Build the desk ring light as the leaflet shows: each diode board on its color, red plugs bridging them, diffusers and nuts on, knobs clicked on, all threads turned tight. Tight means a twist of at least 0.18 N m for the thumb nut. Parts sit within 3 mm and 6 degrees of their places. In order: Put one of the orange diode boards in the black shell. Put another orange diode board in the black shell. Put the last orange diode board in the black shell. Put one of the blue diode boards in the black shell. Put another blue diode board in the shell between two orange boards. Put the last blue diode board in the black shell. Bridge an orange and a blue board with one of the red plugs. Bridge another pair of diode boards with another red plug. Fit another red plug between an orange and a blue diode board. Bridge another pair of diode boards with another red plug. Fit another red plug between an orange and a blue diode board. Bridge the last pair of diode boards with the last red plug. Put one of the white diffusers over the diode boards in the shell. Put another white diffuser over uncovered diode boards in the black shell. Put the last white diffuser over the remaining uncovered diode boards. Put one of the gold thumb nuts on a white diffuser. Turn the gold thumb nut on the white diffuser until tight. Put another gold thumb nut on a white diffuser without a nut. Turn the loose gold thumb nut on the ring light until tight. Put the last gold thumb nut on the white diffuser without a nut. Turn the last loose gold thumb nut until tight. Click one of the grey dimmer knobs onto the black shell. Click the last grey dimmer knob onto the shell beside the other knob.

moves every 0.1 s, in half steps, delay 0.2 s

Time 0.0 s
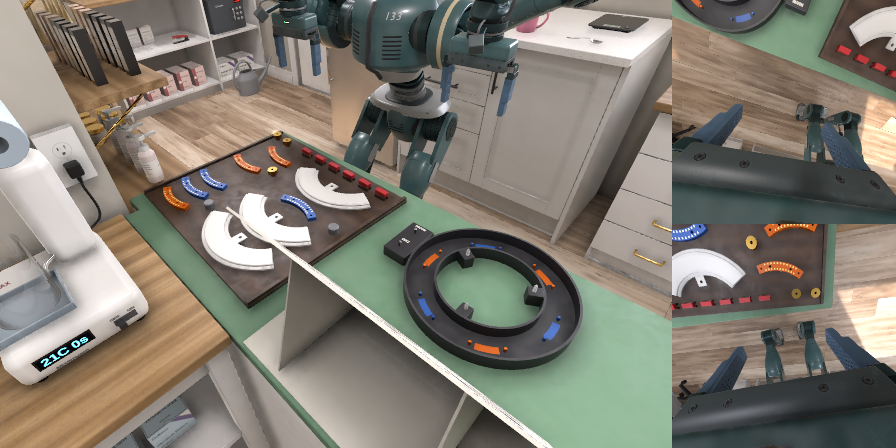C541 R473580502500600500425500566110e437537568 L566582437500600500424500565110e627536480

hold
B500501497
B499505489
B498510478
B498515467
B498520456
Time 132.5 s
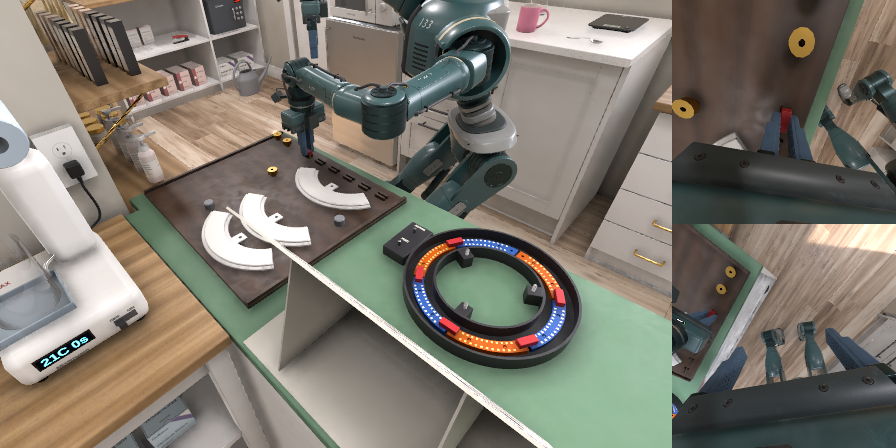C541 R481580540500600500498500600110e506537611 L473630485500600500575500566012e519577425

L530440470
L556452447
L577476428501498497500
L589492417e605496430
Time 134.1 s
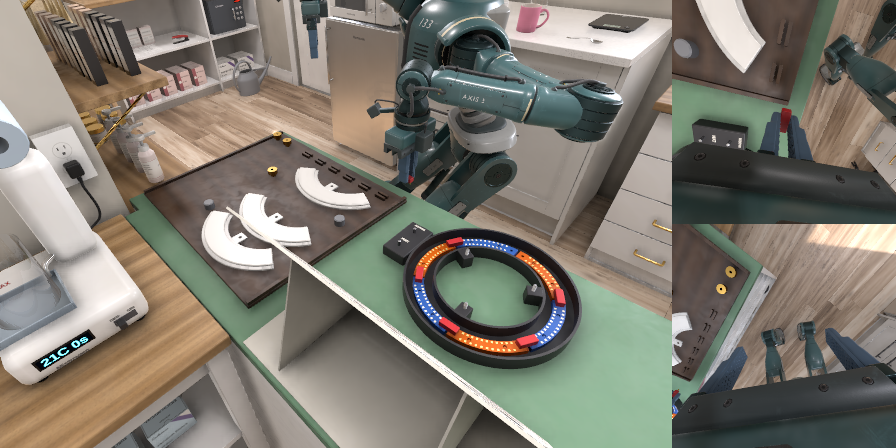C541 R482580540500600500498500600110e506537611 L541618421500600501573499568012e611575411

L590500412
L590500409497498499500
L590500409
L590502412e538504542
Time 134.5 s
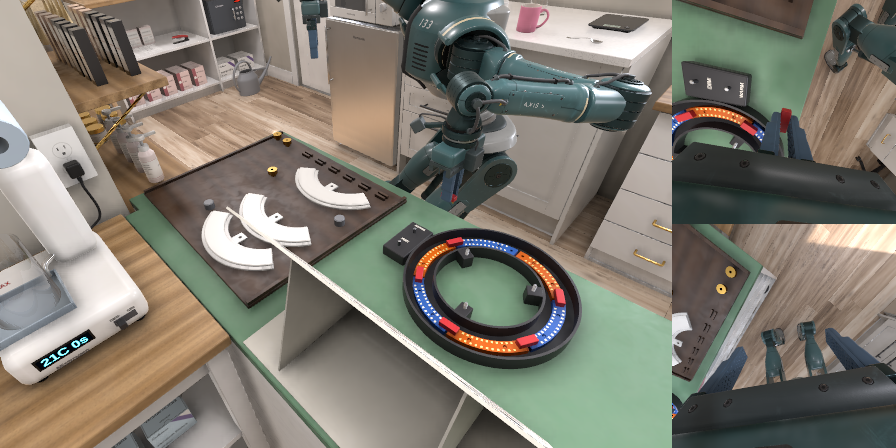C541 R482580541500600500498500600110e506537611 L558618404500600501573500568012e629577424

L586506414e526506531
L578518422e517508522
L565532436499498498500
L539538461
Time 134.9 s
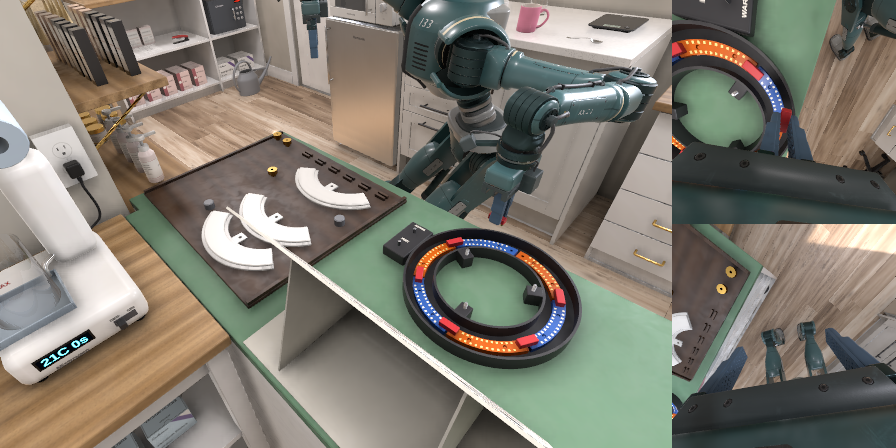C541 R482580541500600500498500600110e506537611 L576620387500600501573500569012e636578431

L515534483
L501520494
hold
hold
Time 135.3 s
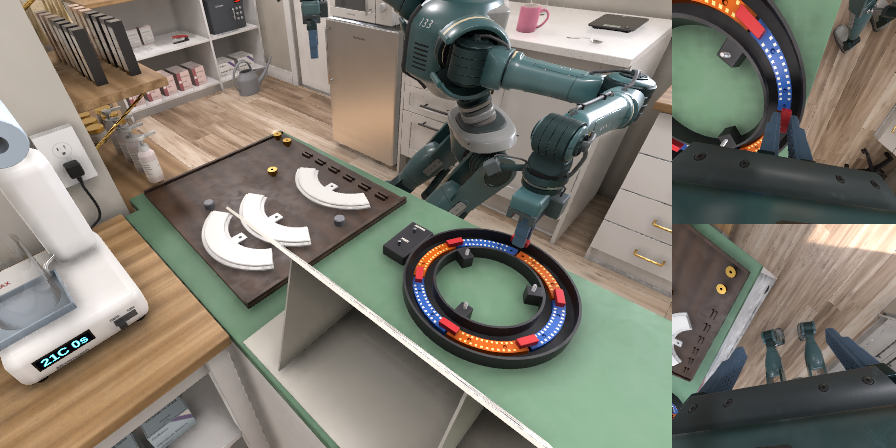C541 R481580541500600500498500600110e506537611 L581627382500600501572499569012e636579432

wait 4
L501504497
L501508497498502501500
L501514497
L500518500
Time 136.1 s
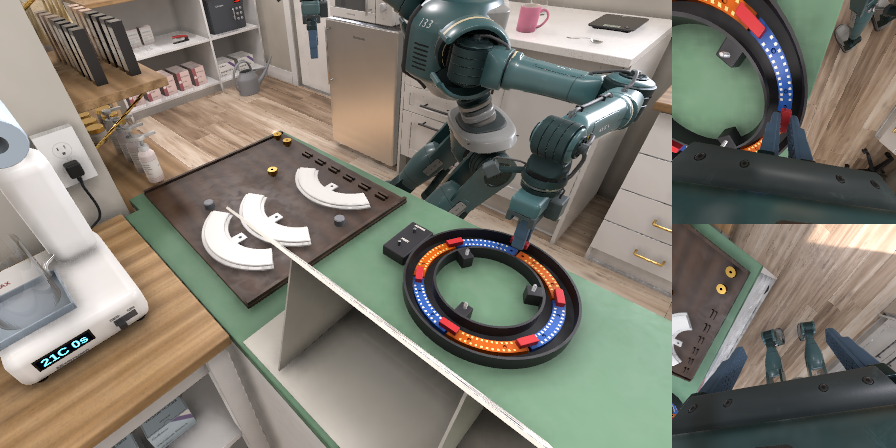C541 R482580541500600500498500600110e506537611 L581627381500600500572500569012e636580432

L500518500
L500514500
L502512499
L500512500
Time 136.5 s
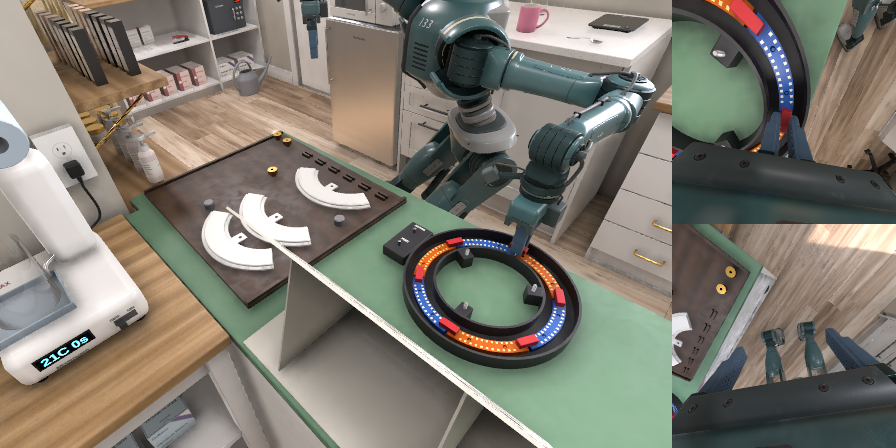C541 R482580541500600500498500600110e506537611 L581631381500600500573500569012e637581432

hold
hold
hold
L500504500500500500510
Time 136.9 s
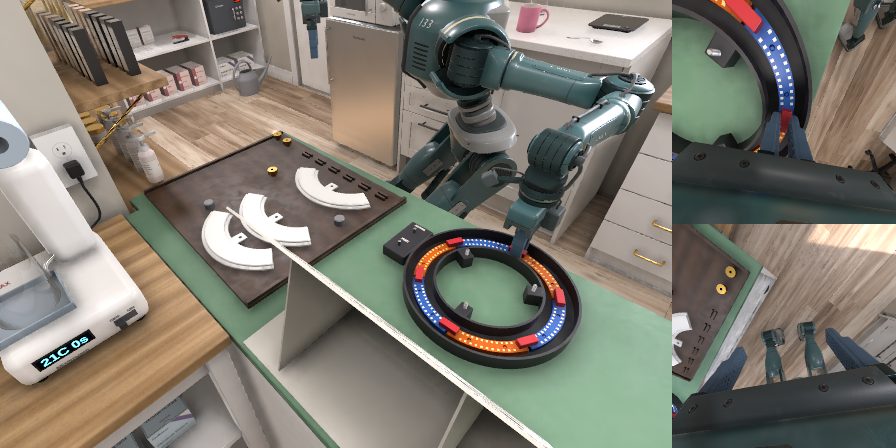C541 R482580541500600500498500600110e506537611 L581632381500600500573500569012e637581432

L500504500500500500508
L500502500
hold
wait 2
L500486500
